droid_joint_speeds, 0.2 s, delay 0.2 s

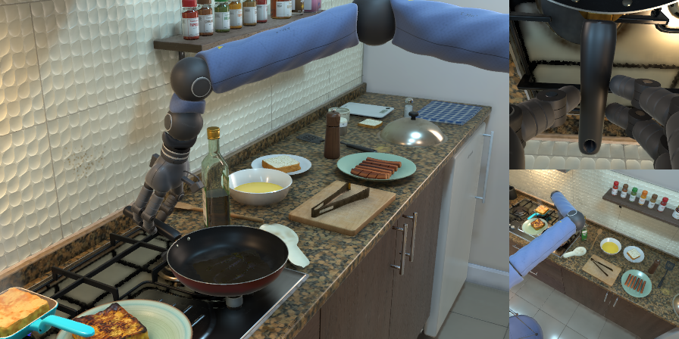R joints 99 26 -111 77 -65 -8 61, 1019 -188 1024, 37 -7 -93, 17 99 0, 26, tips 0 -25 177, 15 24 178, -15 23 178. Torso joints 793. Base. Camera 336 895 1620, 35 -87 -36, -93 -37 -1

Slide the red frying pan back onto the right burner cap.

[0.00, 0.00, 0.00, 0.00, 0.00, 0.00, 0.00, 0.68, 0.000, -0.009, 0.000, 0.000, 0.007, 0.000, 0.000, 0.008, 0.000, 0.000, 0.000, 0.000, 0.00]
